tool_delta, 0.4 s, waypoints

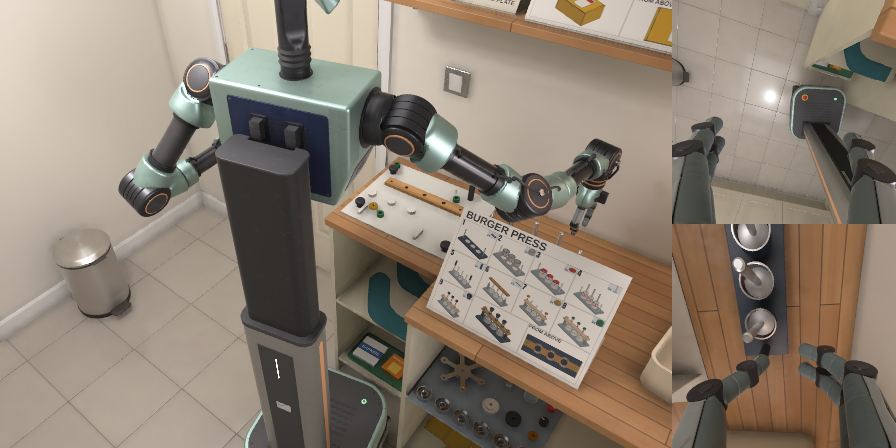R 642 1051 1163, 1 100 2, 62 -3 78, 31, tips 0 -24 145, 12 24 146, -12 23 147. L -283 1076 1326, 0 100 0, 91 0 -42, 126, tips 0 75 145, 12 -74 147, -12 -74 147. Base. Camera 1203, -2 66 75, 100 3 0

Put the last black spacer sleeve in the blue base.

R657546504502499500499t500500500i500500500m500501500 L501499500500500500500 B500500500
